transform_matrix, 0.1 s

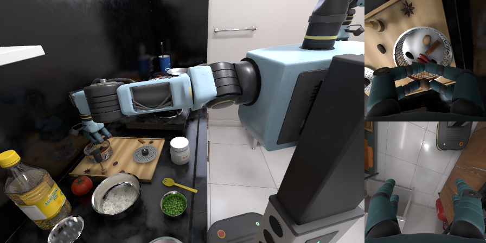R 332 -401 337, 0 0 -100, 0 100 0, 112, tips 19 -66 131, 19 66 131, -19 66 131, -19 -66 131. L 358 663 66, 0 -1 -100, 67 75 -1, 0, tips 19 6 109, 19 -7 109, -19 -16 109, -19 16 109. Base. Camera -300 404 535, 83 -16 -54, -22 -97 -5
right matrix: -1.000 0.000 -0.002 0.332 0.000 1.000 0.001 -0.401 0.002 0.001 -1.000 0.337; gripper: 0.112; thumb: 0.019 -0.066 0.131; index: 0.019 0.066 0.131; middle: -0.019 0.066 0.131; ring: -0.019 -0.066 0.131
left matrix: -0.745 0.667 -0.003 0.358 0.667 0.745 -0.008 0.663 -0.003 -0.008 -1.000 0.066; gripper: 0.000; thumb: 0.019 0.006 0.109; index: 0.019 -0.007 0.109; middle: -0.019 -0.016 0.109; ring: -0.019 0.016 0.109
base: 0.000 0.000 0.000

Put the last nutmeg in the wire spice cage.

right matrix: -1.000 0.000 -0.001 0.332 0.000 1.000 0.001 -0.401 0.001 0.001 -1.000 0.337
left matrix: -0.710 0.705 -0.004 0.352 0.705 0.710 0.004 0.686 0.005 0.000 -1.000 0.051; thumb: 0.019 0.005 0.107; index: 0.019 -0.006 0.108; middle: -0.019 -0.013 0.108; ring: -0.019 0.013 0.108
